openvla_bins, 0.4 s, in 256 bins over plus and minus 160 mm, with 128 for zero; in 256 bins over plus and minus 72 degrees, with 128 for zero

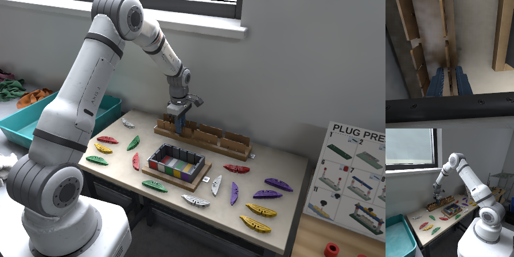R -50 -2 1119, 0 82 57, -47 51 -73, 20. Base. Camera 688, 0 -82 -57

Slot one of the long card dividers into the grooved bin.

128 128 128 128 128 128 1 128 128 128
